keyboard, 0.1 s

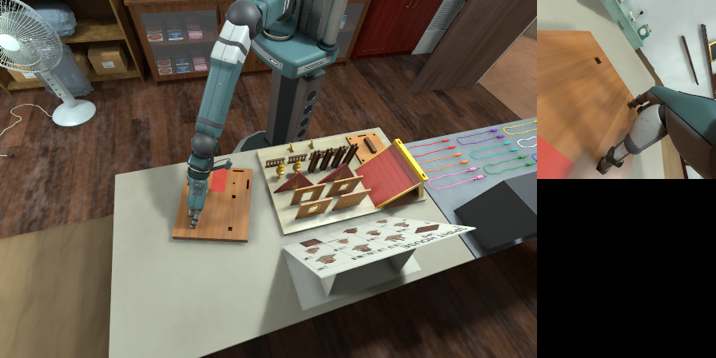R -185 752 355, -27 96 1, -3 0 -100, 72, tips 16 -12 123, 16 105 124, 6 43 74. Base. Camera 1588, 7 84 54, 100 -8 0

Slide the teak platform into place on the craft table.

> a6 w2
